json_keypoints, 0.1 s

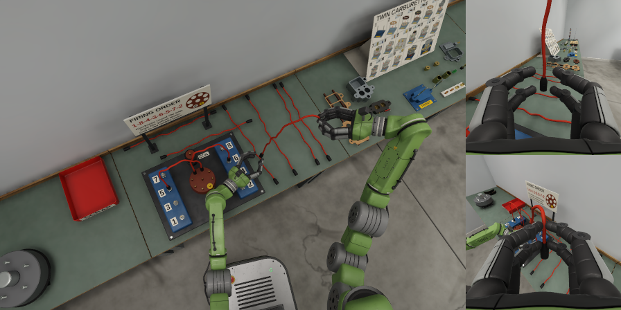R 640 -263 523, 45 79 -41, 87 -50 0, 2, tips 18 -7 147, 18 11 147, -18 13 146, -18 -10 146. L 651 -76 219, 57 -82 -5, -82 -57 -3, 26, tips 18 22 145, 18 -20 145, -18 -20 145, -18 20 145. Base. Camera 314 133 1354, 31 -9 -95, -21 -98 3
{"right": {"points": [585.3, -358.1, 571.8, 630.3, -257.5, 522.9, 649.4, -268.6, 522.9], "thumb": [18.4, -7.2, 147.1], "index": [18.4, 10.9, 147.4], "middle": [-18.4, 12.5, 146.1], "ring": [-18.4, -9.5, 145.9]}, "left": {"points": [582.4, 22.3, 225.2, 632.0, -89.2, 218.5, 669.9, -62.9, 219.8], "thumb": [18.2, 22.0, 145.4], "index": [18.4, -20.2, 144.9], "middle": [-18.4, -19.7, 145.0], "ring": [-18.4, 19.5, 145.0]}, "base": [0.0, 0.0, 0.000]}

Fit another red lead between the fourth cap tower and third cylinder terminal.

{"right": {"points": [584.9, -357.7, 572.0, 630.8, -257.6, 523.3, 648.1, -267.6, 523.3], "thumb": [18.4, 16.8, 133.8], "index": [18.4, -24.2, 126.3], "middle": [-18.4, -18.5, 128.1], "ring": [-18.4, 20.3, 127.9]}, "left": {"points": [585.9, 13.9, 229.2, 633.5, -99.0, 222.5, 675.7, -69.6, 224.0], "thumb": [18.2, 24.1, 145.9], "index": [18.4, -23.8, 146.3], "middle": [-18.4, -23.7, 147.0], "ring": [-18.4, 24.1, 146.1]}, "base": [-0.1, 0.1, 0.000]}
